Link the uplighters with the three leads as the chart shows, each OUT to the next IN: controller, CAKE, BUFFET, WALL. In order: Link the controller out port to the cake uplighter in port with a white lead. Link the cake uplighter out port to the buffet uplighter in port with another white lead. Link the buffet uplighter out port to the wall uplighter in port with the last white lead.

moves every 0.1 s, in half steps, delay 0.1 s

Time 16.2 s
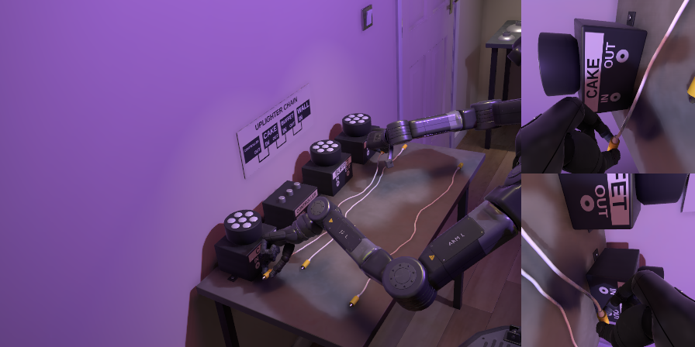C528 R584720669535569563413500549001t515536624i516560626m506544565r490541557l479540552e665686642 L478721522451569447573501432002t515465624i515441626m506456567r490460559l479461553e557693464

R448492413500456500500i501491497 L513488501500544500500i502509497m500500497l500499499
R449496414500456500500 L513488501500544500500t501490496i502511496m500499498r499499499l500499499
R450496415500456500500 L513490501500544500500t501488496i501512496m500499498
R452496414500456500500 L513492501500544500500t502486495i502514495r500499499l500499499
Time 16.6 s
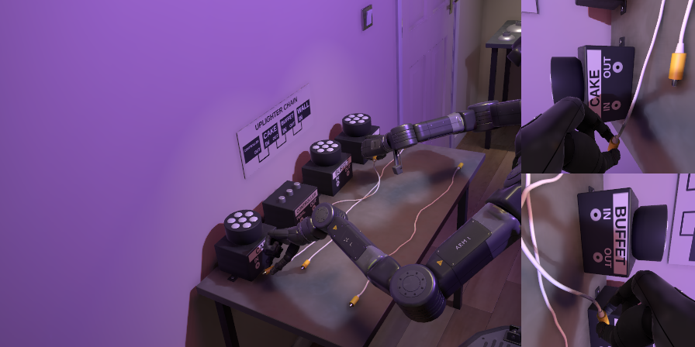C528 R574719655519569570404500526002t515535624i516560626m507545563r490542556l478541551e663686641 L480720523439569461555500416002t515465624i516441626m506456564r490459557l479459552e559690453

R450496415500456500500e480498492 L511494502500544500500t502484495i503515495r500498499
R450496415499456501500e477494492 L511494502500544500500t502483494i503517494
R451496418497456500500 L510494501501544499500t502482494i503518493
R451496418497456500500t501511497i502490497 L510494501501544499500
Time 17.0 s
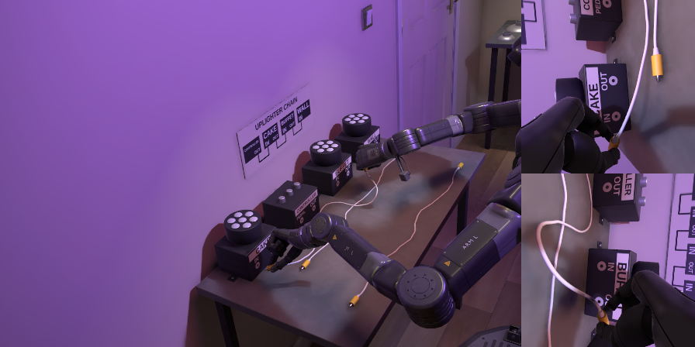C528 R562719637496569572400500494002t515535624i516559626m507545563r490542556l478541551e659686640 L481719524430569482525500403001t515464624i517441626m506455563r490457556l478458551e560684444

R451496418500456500500t501509498i501492498 L510496501501544499500
R451496418499454501500t501511497i502490497r499501499 L509496503500544500500
R451494418499454501500t501512496i502488496 L509496503500544500500
R451496421499456501500t501513495i502486495m500500499 L509494503500544500500
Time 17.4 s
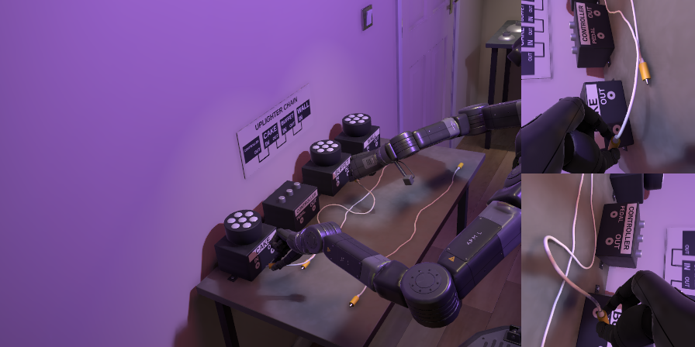C528 R551718622475569568406500466001t515536624i516560626m507545563r490543556l478541551e654686637 L483718525428569502497500400001t515464624i518441626m506455563r490457556l478458551e561678438

R449496420500456500500t501515495i502485495e463484484 L507496504500544500500
R449496420500456500500t502517494i503483494e461480483 L504496504500544500500
R449494420499456501500e460478482 L504496507500546500500
R451496421499456501500i503483493 L503496508500546500500t503485495i501515494
